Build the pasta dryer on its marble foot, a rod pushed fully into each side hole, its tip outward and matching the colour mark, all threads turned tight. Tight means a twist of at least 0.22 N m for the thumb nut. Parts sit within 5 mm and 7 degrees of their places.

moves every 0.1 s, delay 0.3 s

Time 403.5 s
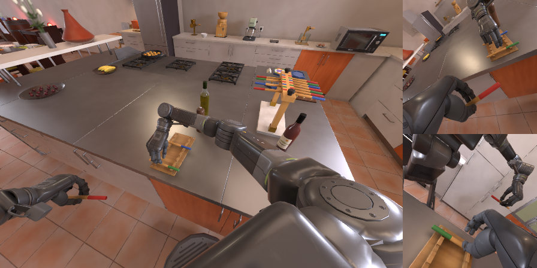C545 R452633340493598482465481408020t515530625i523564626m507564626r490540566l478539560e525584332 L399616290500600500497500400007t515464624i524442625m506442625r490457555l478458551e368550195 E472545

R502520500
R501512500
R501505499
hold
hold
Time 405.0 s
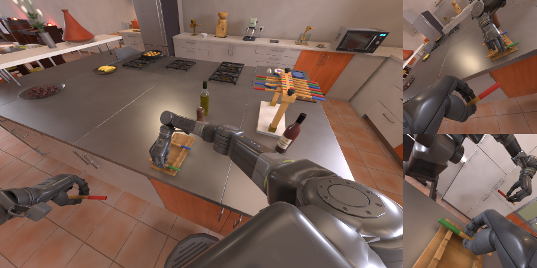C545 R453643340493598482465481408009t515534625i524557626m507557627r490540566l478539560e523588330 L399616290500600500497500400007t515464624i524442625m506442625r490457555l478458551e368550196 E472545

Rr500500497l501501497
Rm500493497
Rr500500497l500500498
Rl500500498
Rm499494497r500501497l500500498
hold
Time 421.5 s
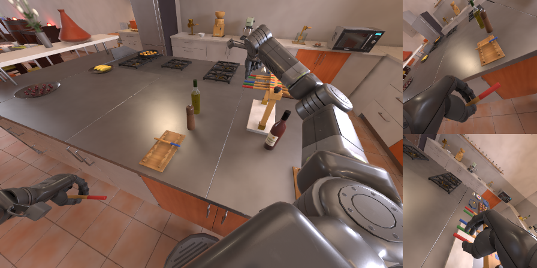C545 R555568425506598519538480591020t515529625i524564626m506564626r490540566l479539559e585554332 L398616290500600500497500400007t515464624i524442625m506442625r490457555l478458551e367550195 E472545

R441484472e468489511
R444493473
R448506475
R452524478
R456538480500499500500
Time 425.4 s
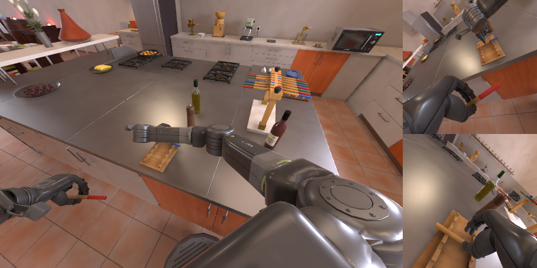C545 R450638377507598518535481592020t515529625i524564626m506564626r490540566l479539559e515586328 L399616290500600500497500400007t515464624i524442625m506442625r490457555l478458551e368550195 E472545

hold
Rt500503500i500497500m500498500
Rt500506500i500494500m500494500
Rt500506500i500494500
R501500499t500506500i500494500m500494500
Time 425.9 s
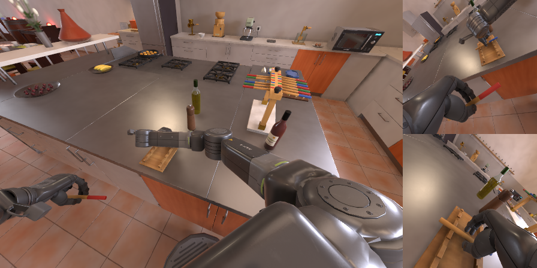C545 R450643377507598518535481592020t515529625i524564626m506564626r490540566l479539559e515589326 L399616290500600500497500400007t515464624i524442625m506442625r490457555l478458551e368550195 E472545

Rt500501500i500495500m500494500
Rt500503499i499497499m500498499
Rt501509497i499495498m500497498r500500499l500500499
R501500499t501514495i498494497m500495496r500500497l500500497
Rt501514495i499493497m499494497
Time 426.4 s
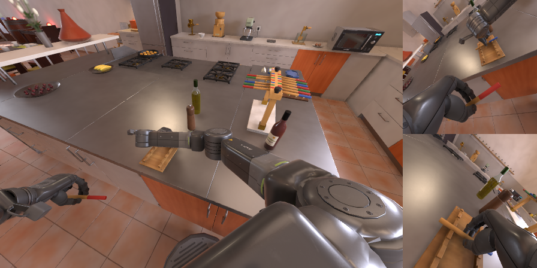C545 R450643377507598518535480592009t515534625i524558627m506558627r490540566l479539559e515589326 L399616290500600500497500400007t515464624i524442625m506442625r490457555l478458551e368550195 E472545

Ri498492497r500500497l501500497
Rr500500497l501501498
Rl501501498
Rr500500497l500500498
hold
R502496500r500501497l500500498
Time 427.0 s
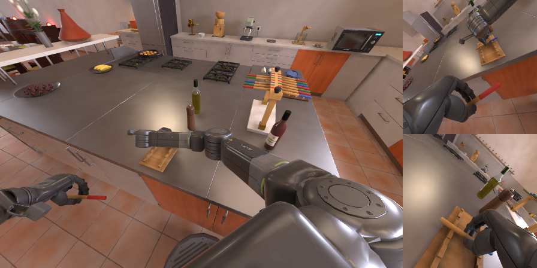C545 R450644377507598518535481592007t515536624i523558626m506558625r490540561l479540555e515589326 L399616290500600500497500400007t515464624i524442625m506442625r490457555l478458551e368550195 E472545

R502491500
R503483500
R505473499500498500500r499501498l500501499
R512464500499494500500e522484516
R523458499498487500500e540481522
R534455500497480499500r500502499l500501499
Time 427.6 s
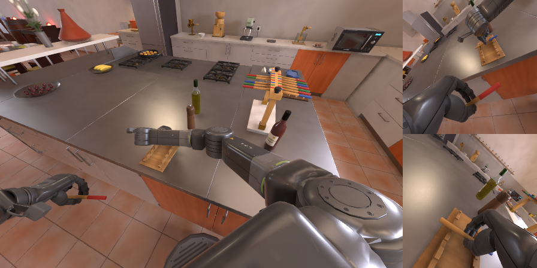C545 R450639377507598518534480592007t515536624i523558626m506558625r490541558l479540552e515588327 L399616290500600500497500400007t515464624i524442625m506442625r490457555l478458551e368550195 E472545

R542453499496476499500
R545452499496474499500
R546451498496473498500
R545452498496472498500e568471502
R545452499495472498500
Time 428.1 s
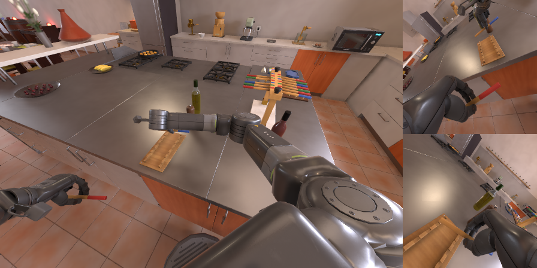C545 R464618377503599516506484599007t515536624i523558626m506558625r490543556l478542551e537579337 L399616290500600500497500400007t515464624i524442625m506442625r490457555l478458551e368550195 E472545

R546451499495472499500
R546451499496472499500
R546451499496473499500
R545451499496473499500
R545452499495473499500
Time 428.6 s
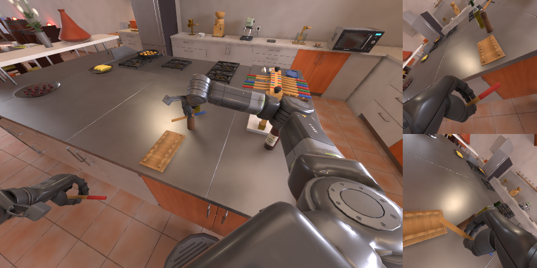C545 R486594376500600509458492591007t515536624i523558626m506558625r490543556l478542551e571566337 L399616290500600500497500400007t515464624i524442625m506442625r490457555l478458551e368550195 E472545

R543454499496473499500
R537460499496477499500
R526471499497483499500
R515482499498489499500
R507491499
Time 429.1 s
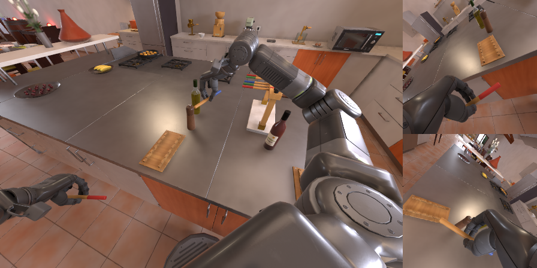C545 R508571376499600502422498563007t515536624i523558626m506558625r490543556l478542551e590556329 L398616291500600500497500400007t515464624i524442625m506442625r490457555l478458551e367550195 E472545

hold
hold
R500500499
hold
hold
R499501499
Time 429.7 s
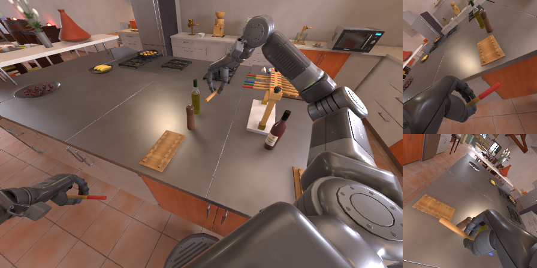C545 R514564376500600500415500552007t515536624i523558626m506558625r490543556l478542551e592554328 L398616290500600500497500400007t515464624i524442625m506442625r490457555l478458551e367550195 E472545

hold
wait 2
B499500501
B496498503
B490496507
B484494511
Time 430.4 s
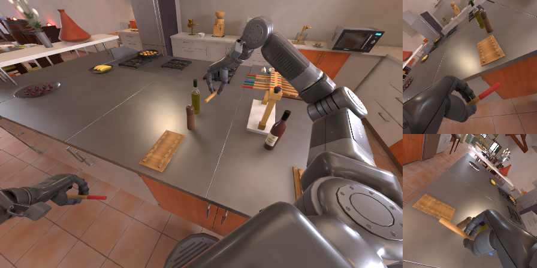C545 R514565375500600500415500552007t515536624i523558626m506558625r490543556l478542551e592554328 L398616290500600500497500400007t515464624i524442625m506442625r490457555l478458551e367550195 E472545

B478492515
B472489519
B467487523
B462485527
B458483530
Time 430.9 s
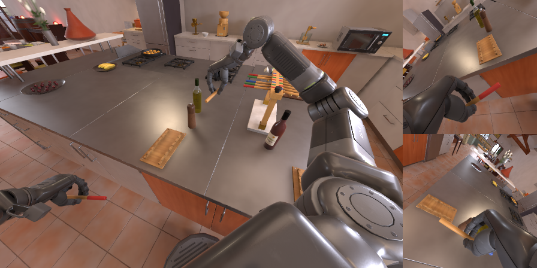C545 R514565375500600500415500552007t515536624i523558626m506558625r490543556l478542551e593554327 L399616290500600500497500400007t515464624i524442625m506442625r490457555l478458551e368550194 E472545

R501499499 B453481533
B449479536
B445477539
B443476541
B440475543
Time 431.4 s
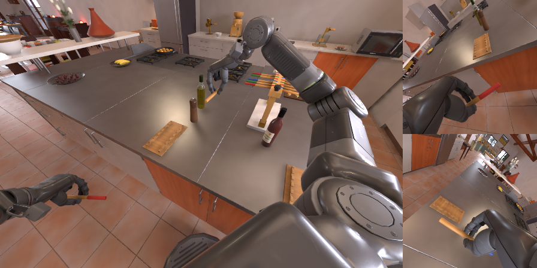C545 R514565375500600500415500552007t515536624i523558626m506558625r490543556l478542551e593554327 L399616290500600500497500400007t515464624i524442625m506442625r490457555l478458551e368550195 E472545

B437473545
Rt501512496i499492497 B434472546
B433472547
B433472548
B432471549
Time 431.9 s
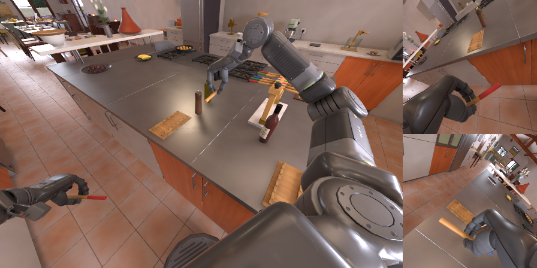C545 R514565375500600500415500552007t515536624i523558626m506558625r490543556l478542551e593554328 L399616290500600500497500400007t515464624i524442625m506442625r490457555l478458551e368550195 E472545

B432471549
B432471548
B433471548
B434472547
B437473545
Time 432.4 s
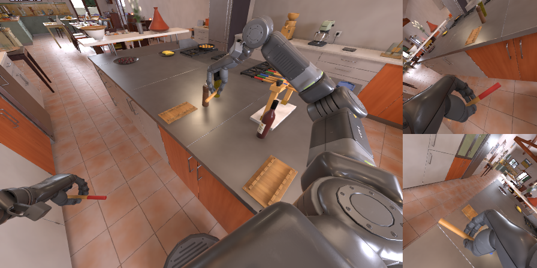C545 R514565376500600500415500552007t514535624i524557625m506558625r490543556l478542551e592554328 L399616291500600500497500400007t515464624i524442625m506442625r490457555l478458551e367550196 E472545

B439475543
B442476541
B445477539
B449478537
B453481533
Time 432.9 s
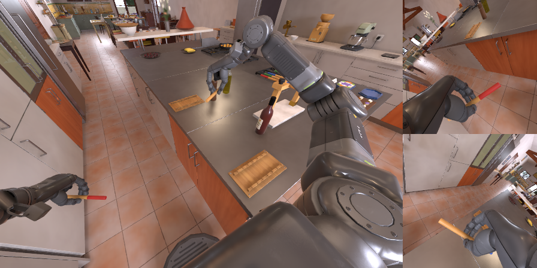C545 R514565376500600500415500552007t514535624i524557625m506558625r490543556l478542551e592554328 L398616291500600500497500400007t515464624i524442625m506442625r490457555l478458551e367550196 E472545

B458483530
B462485527
B467487524
B473489519
B478491515
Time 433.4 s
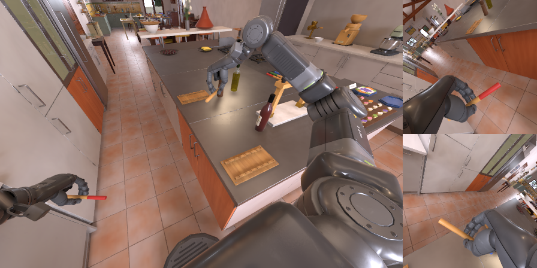C545 R514565376500600500415500552007t514535624i524557625m506558625r490543556l478542551e591554328 L398616291500600500497500400007t515464624i524442625m506442625r490457555l478458551e367550196 E472545

B483494511
B489496508
hold
B498499501
B497496502
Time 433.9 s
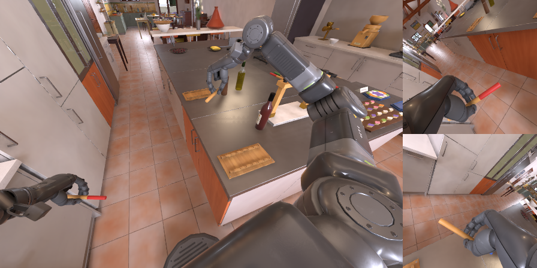C545 R514565375500600500415500552007t514535624i524557625m506558625r490543556l478542551e591554328 L398616291500600500497500400007t515464624i524442625m506442625r490457555l478458551e367550196 E472545

B495492504
Rt503513496m500493497 B493488505
B490485506
B488481508
B486478510
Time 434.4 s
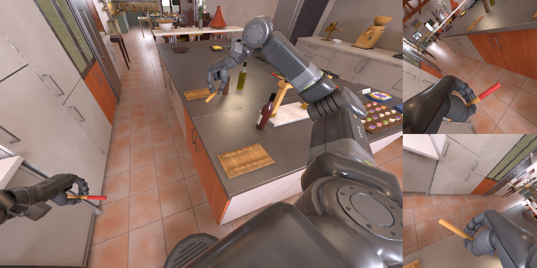C545 R514565375500600500415500552007t514535624i524557625m506558625r490543556l478542551e593554328 L399616290500600500497500400007t515464624i524442625m506442625r490457555l478458551e369550195 E472545

B484475512
B482471514
B480468515
B478465516
B476462517
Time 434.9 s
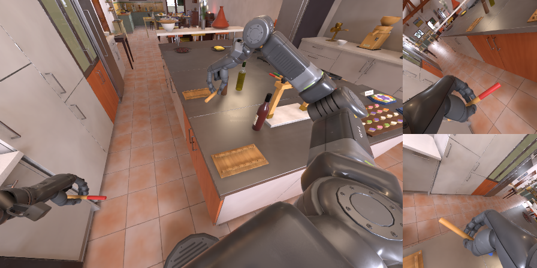C545 R514565375500600500415500552007t515535624i524557625m506557625r490543556l478542551e594554328 L399616290500600500497500400007t515464624i524442625m506442625r490457555l478458551e370550195 E472545

B474459518
B472456520
B471454521
B470452522
B468449523
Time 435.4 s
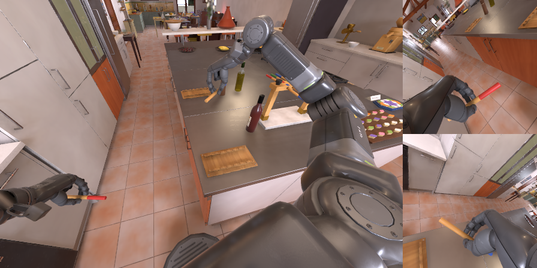C545 R514565375500600500415500552007t515535624i524557625m506557625r490543556l478542551e593554328 L399616290500600500497500400007t515464624i524442625m506442625r490457555l478458551e368550195 E472545

B467447524
B466445525
Lt502489497 B465442526
B464441526
B463440527
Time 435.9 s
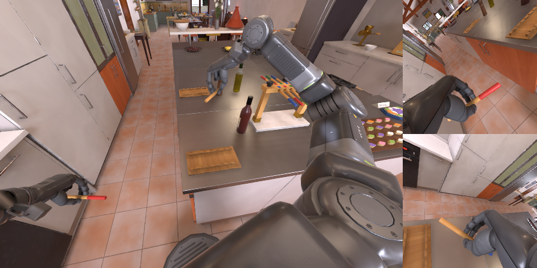C545 R514565375500600500415500552007t515535624i524557625m506557625r490543556l478542551e592554328 L399616291500600500497500400007t515464624i524442625m506442625r490457555l478458551e368550196 E472545

B462439528
B462438528
B461436529
B461435529
B460434530
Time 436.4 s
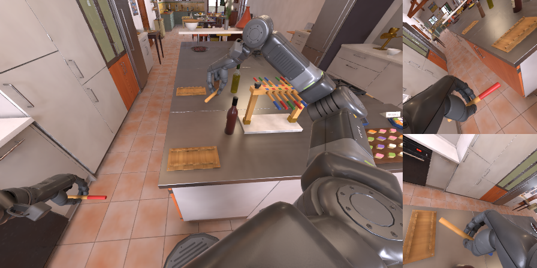C545 R514565375500600500415500552007t515535624i524557625m506557625r490543556l478542551e592554328 L398616291500600500497500400007t515464624i524442625m506442625r490457555l478458551e367550196 E472545

B460435529
B460436529
B460436529
B460435529
Rt501513496m500495498 B461436529
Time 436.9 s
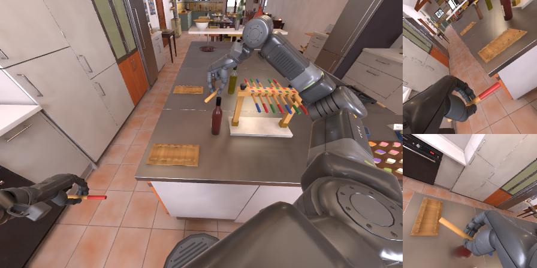C545 R514565375500600500415500552007t515535624i524557625m506557625r490543556l478542551e592554328 L398616291500600500497500400007t515464624i524442625m506442625r490457555l478458551e367550195 E472545

B462437529
B462438528
B462438528
B464441527
B465443526
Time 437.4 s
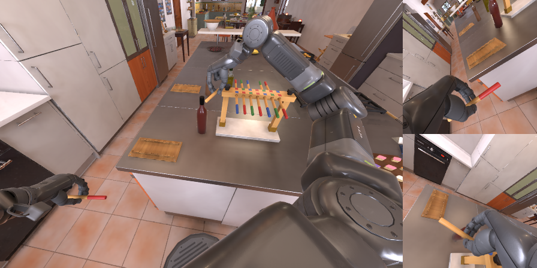C545 R514565375500600500415500552007t515535624i524557625m506557625r490543556l478542551e591554328 L398616291500600500497500400007t515464624i524442625m506442625r490457555l478458551e367550196 E472545

B465444525
B466446524
B467447524
B469450523
B470452522
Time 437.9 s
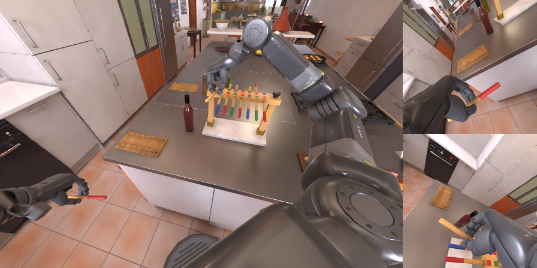C545 R514565375500600500415500552007t515535624i524557625m506558625r490543556l478542551e592554328 L398616291500600500497500400007t515464624i524442625m506442625r490457555l478458551e367550195 E472545

B472454520
B473457519
B475460518
B477463517
B479466516
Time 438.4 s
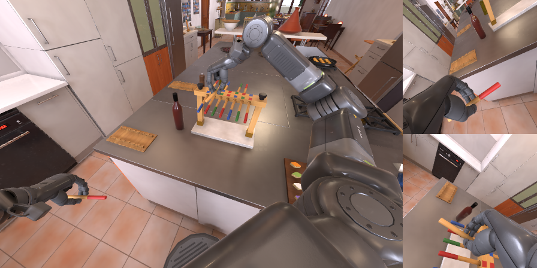C545 R514565375500600500415500552007t515535624i524557625m506558625r490543556l478542551e592554328 L398616291500600500497500400007t515464624i524442625m506442625r490457555l478458551e367550196 E472545

B480470514
B482473513
B485476511
B487479509
B489483508
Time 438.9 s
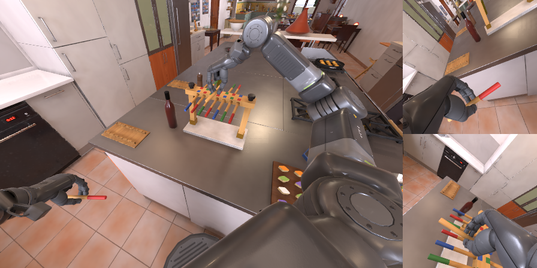C545 R514565375500600500415500552007t515535624i524557625m506558625r490543556l478542551e591554328 L398616290500600500497500400007t515464624i524442625m506442625r490457555l478458551e367550195 E472545

B491486506
B494490505
B496493503
Lt500489496
hold
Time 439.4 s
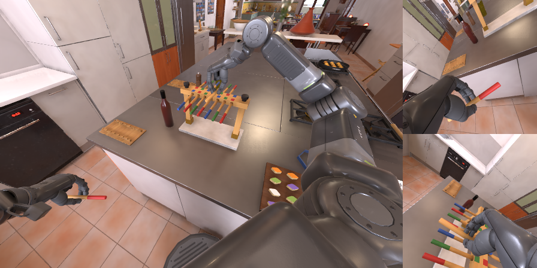C545 R514565375500600500415500552007t515535624i524557625m506558625r490543556l478542551e592554328 L398616290500600500497500400007t515464624i524442625m506442625r490457555l478458551e367550195 E472545

hold
R505495507
R514490516501500501500
R526483530502499503500
R535479541502498504500
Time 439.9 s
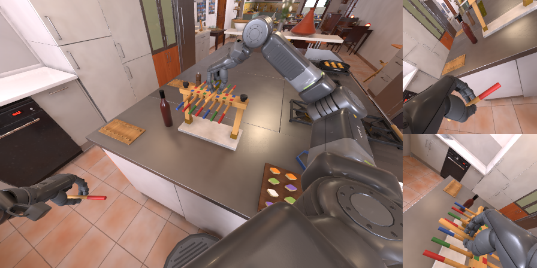C545 R514565375500600500415500552007t515535624i524557625m506558625r490543556l478542551e592554328 L398616290500600500497500400007t515464624i524442625m506442625r490457555l478458551e367550195 E472545

R541481550503498504500
R542487552503498503500
R541493551503499503500
R539496548503499503500t502513496i499494498m499494497
R533501541503499503500
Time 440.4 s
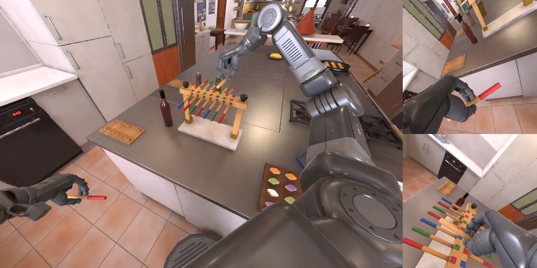C545 R526557392495600502414494550007t515535624i524557625m506558625r490543556l478542551e589552329 L398616290500600500497500400007t515464624i524442625m506442625r490457555l478458551e367550195 E472545

R525505530503499502500
R520507524503499501500
R517510520502499501500
R513527514502499502500
R508546509503499503500
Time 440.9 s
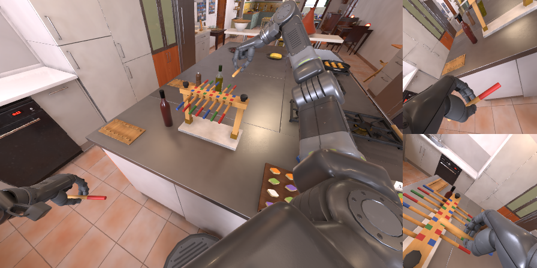C545 R544557415489599505413488548007t515535624i524557625m506557625r490543556l478542551e578546335 L398616290500600500497500400007t515464624i524442625m506442625r490457555l478458551e367550195 E472545

R506556504
R504552501502500502500e520535494
R502538499e514524495
R500522498e508512498
R498509498
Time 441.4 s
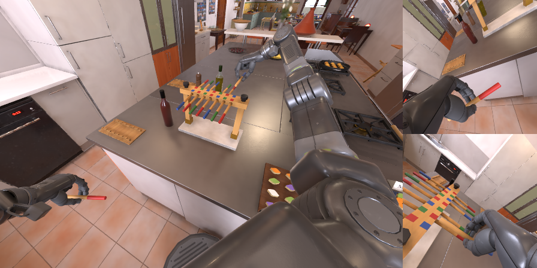C545 R550574422485598509413483546007t515535624i524557625m506557625r490543556l478542551e576551336 L399616290500600500497500400007t515464624i524442625m506442625r490457555l478458551e367550195 E472545

R499501498
R500499498
hold
hold
hold
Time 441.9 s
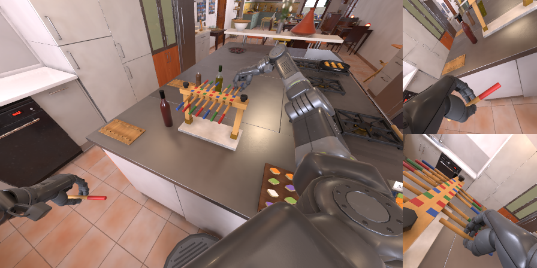C545 R550586422484598510413481546007t515535624i524557625m506557625r490543556l478542551e579558334 L398616290500600500497500400007t515464624i524442625m506442625r490457555l478458551e367550195 E472545

hold
R500496498
hold
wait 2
R499499498500499500500 Lt502489497
R499500497500498501500
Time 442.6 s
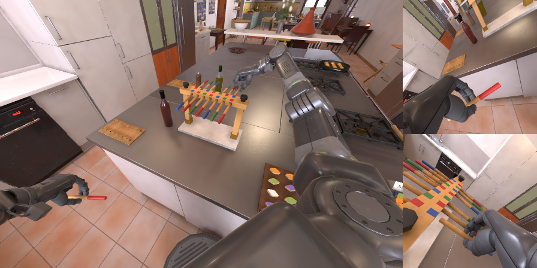C545 R550585422484598510413481546007t515535624i524557625m506557625r490543556l478542551e580558334 L398616290500600500497500400007t515464624i524442625m506442625r490457555l478458551e367550195 E472545

R499501495499496501500
R499501494499497501500
R497499494
R497498493
R498498492
R498499492
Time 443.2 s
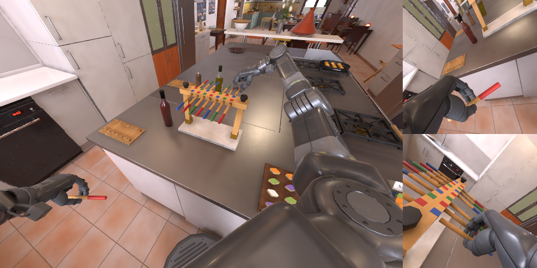C545 R549586420482598508411481542007t515535624i524557625m506557625r490543556l478542551e580559334 L398616290500600500497500400007t515464624i524442625m506442625r490457555l478458551e367550195 E472545

R497499493
R497498494
R497498493
R497498493
R497499493
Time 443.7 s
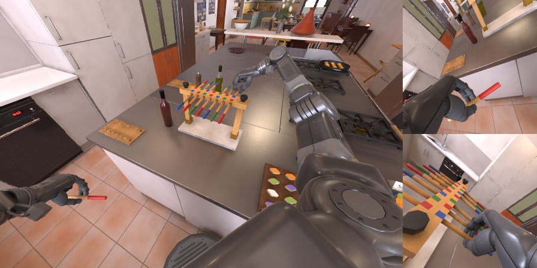C545 R548586418482598508412481542007t515535624i524557625m506557625r490543556l478542551e583561332 L398616290500600500497500400007t515464624i524442625m506442625r490457555l478458551e367550195 E472545

R497498493
R497499493
R497498493
R498498494
R499498497
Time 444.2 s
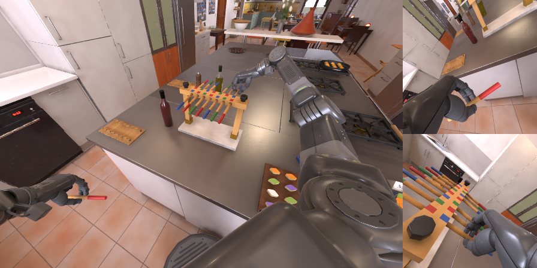C545 R547586415482598508411481542007t515535624i524557625m506557625r490543556l478542551e587562330 L398616290500600500497500400007t515464624i524442625m506442625r490457555l478458551e367550195 E472545

R500499499
hold
hold
hold
Rt501509498i499495499m500497499 L495491500500494501500
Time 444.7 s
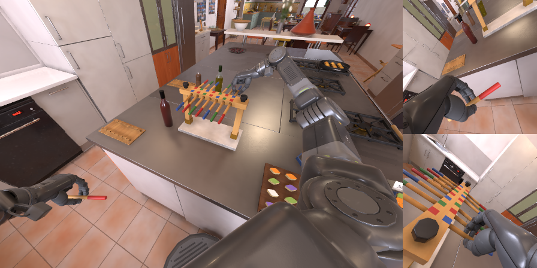C545 R546586414482598508412481542007t515535624i524557625m506557625r490543556l478542551e588563329 L398616290500600500497500400007t515464624i524442625m506442625r490457555l478458551e367550195 E472545

R500498499t500502500i500499500m500499500 L489481501501486501500
Rt500499500i500501500m500501500 L481465503501475502500
Rt500499500i500502500m500501500 L475454504501466503500
Rt500499499i500502499m500502499 L470446506501460504500
R500497499t500498500i500503500m500503500 L469445506501459504500
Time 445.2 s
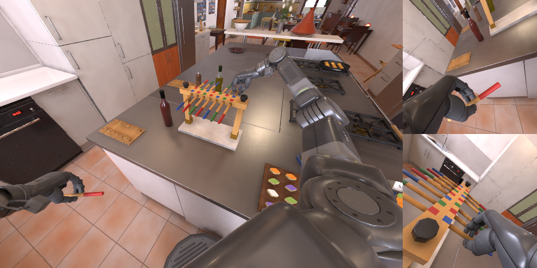C545 R546586414482598508412481542009t515534625i524557626m506558625r490543556l478542551e588563329 L396611291499600500510500400007t515464624i524442625m506442625r490457555l478458551e367550195 E472545

R500493499t500496500i500505500m500505500r500499502l500499501 L469444506500459504500e502472529
R500486499t500504500i500497500m501498500r500497510l501497509 L469445506500459505500t500488496i500505498e505468535
R500472499500500499500t500507500i500495500m501495500r500497510 L469446506500459505500e507469537
R498460497m500495500 L471449506501461504500e509472536
R492455491499501497500t500506500i500494500m500495500 L478459504501470503500
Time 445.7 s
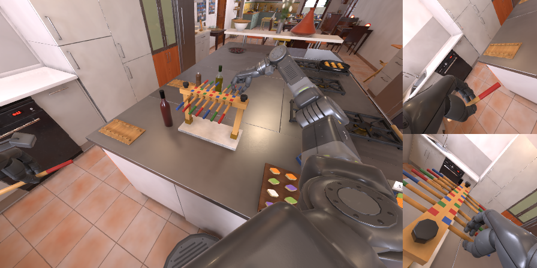C545 R546584414482598508412481542017t515531625i524562626m506562625r490542557l478541552e588562329 L380585294493600499570504429007t515464624i524442625m506442625r490457555l478458551e367541203 E472545

R486459482498503496500t500506500i500494500m500495500 L485473501500480502500
R474471468498503495500i500494500m500495500 L493487499
R464484456497503494500t501503499i499498499m500499500 L497494498500497501500
R457494448497503494500t501507497i499496498m500497498r500500499l500500499e517503489
R456497447497504495500t501511497i498494498m499496498r500500497l500500497e512501492
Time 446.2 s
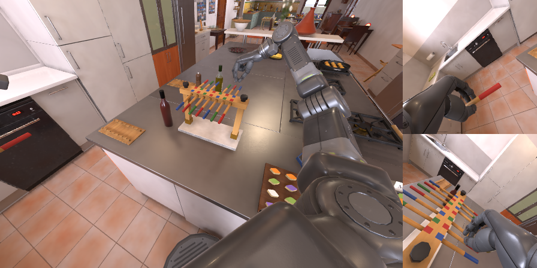C545 R543566409487599507412485545000t515541625i524553626m507554625r490540566l479539560e586555331 L369565296490599495596509473007t515464624i525442625m506442625r490457555l478458551e371529217 E472545

R456500447497503495500t501511496i499496498m499495498l501500497e506500496
R457500450497503495500t501506499i500500499m500499500r500500497e499497501
R467499462497502496500t501504499r500500497l500501498
R478498474498501498500r500501498 L500499499t502488496
R490499486t501504499r500501500
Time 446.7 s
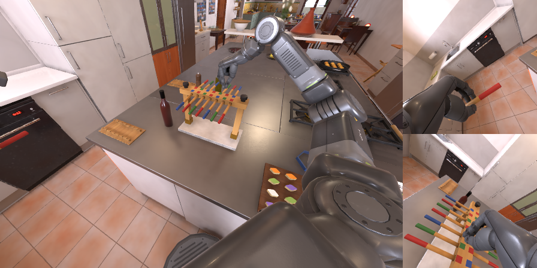C545 R522564385497600503414496550000t514543624i523549625m506552625r490540563l479539557e593556327 L369565297489599495596510474007t515464624i525442625m506442625r490457555l478458551e371528218 E472545

Ri500501500l500500501
Rr500500502
Rt501504498l501499502
hold
hold
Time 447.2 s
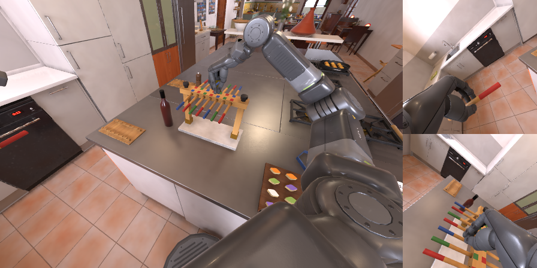C545 R514564375500600501414500552000t514542625i523549625m506552625r490541562l478540556e592555328 L369565297489599495596510474007t515464624i525442625m506442625r490457555l478458551e371528218 E472545

Rt501505499m500498500
Rr500500499l500501499 L500500498
Rm500498499
Rt501504498i501501500m500499499
hold
Rr500500501l500499501
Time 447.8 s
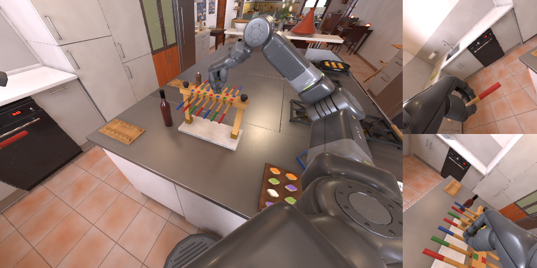C545 R514564375500600500414500551000t514541625i523549625m507552626r490541563l479540557e592555328 L369565297489599495596510474007t515464624i525442625m506442625r490457555l478458551e371528218 E472545

R500499499500501500500
Rt501505499r500501500l501500500
Ri500501500r500501499l500501499
Rr500500498
Ri500502500r500500499 B500499494
